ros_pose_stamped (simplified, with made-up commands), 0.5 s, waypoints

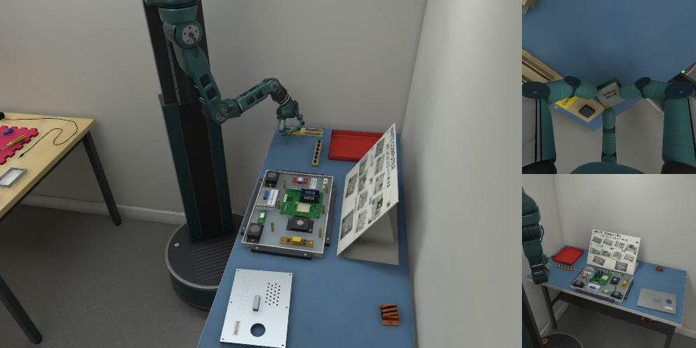R 6 401 42, 0 0 -100, -29 -96 0, 33, tips 0 -26 136, 20 12 137, -22 12 136. Base. Camera 1476 -179 1043, -75 23 -62, 32 95 -5
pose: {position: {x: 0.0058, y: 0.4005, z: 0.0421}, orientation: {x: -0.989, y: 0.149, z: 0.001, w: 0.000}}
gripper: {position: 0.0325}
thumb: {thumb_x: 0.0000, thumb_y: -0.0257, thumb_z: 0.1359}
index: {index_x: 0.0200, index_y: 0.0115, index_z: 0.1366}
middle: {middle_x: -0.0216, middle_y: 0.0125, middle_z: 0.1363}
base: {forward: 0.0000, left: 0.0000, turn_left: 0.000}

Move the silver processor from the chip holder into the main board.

pose: {position: {x: 0.1042, y: 0.2791, z: 0.0832}, orientation: {x: -0.986, y: 0.168, z: -0.004, w: -0.003}}
gripper: {position: 0.0178}
thumb: {thumb_x: 0.0000, thumb_y: -0.0217, thumb_z: 0.1329}
index: {index_x: 0.0170, index_y: 0.0075, index_z: 0.1346}
middle: {middle_x: -0.0166, middle_y: 0.0065, middle_z: 0.1334}
